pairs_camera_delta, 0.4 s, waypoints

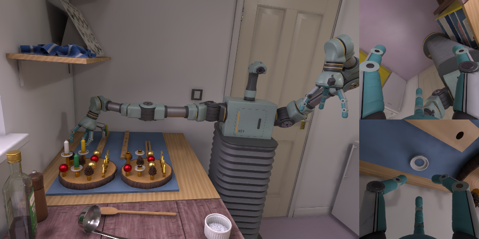R -548 125 1204, -43 90 0, 13 6 -99, 61, tips 0 -38 147, 33 19 147, -34 19 147. L 572 -41 880, -8 96 27, -100 -8 -1, 142, tips 0 82 147, 71 -41 147, -71 -41 147. Base. Camera 568, 8 -96 -27

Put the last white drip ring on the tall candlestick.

R: position x=-2 y=+47 z=+12 rotation rx=-0.2 ry=-0.1 rz=+0.6 grip=+1 thumb thumb_x=+0 thumb_y=-1 thumb_z=+0 index index_x=+0 index_y=+0 index_z=+0 middle middle_x=+0 middle_y=+0 middle_z=+0 | L: position x=+0 y=+0 z=+0 | base forward=+0 left=+0 turn_left=+0.0
